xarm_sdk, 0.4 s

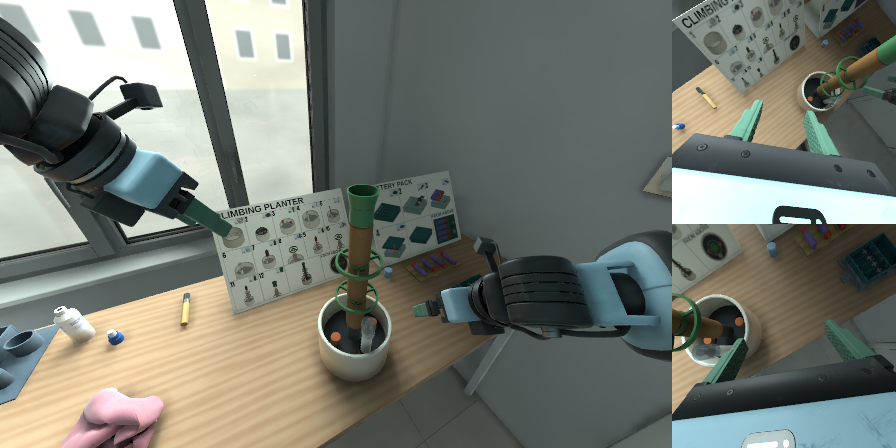R 485 -219 194, 56 7 -83, 12 -99 0, 108. L 465 186 404, 50 -26 -83, -44 -90 1, 58. Base. Camera 189 0 567, 86 0 -52, 0 -100 0
right.set_servo_cartesian([485.1, -219.1, 193.9, -180.0, -34.0, 6.8])
right.set_gripper_position(833)
left.set_servo_cartesian([465.0, 186.4, 403.8, 179.1, -34.1, -25.9])
left.set_gripper_position(448)
base.move(0.0, 0.0, 0.0)

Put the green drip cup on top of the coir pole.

right.set_servo_cartesian([524.3, -286.6, 212.6, -180.0, -34.0, 6.7])
left.set_servo_cartesian([465.0, 186.2, 403.9, 179.1, -34.1, -25.9])
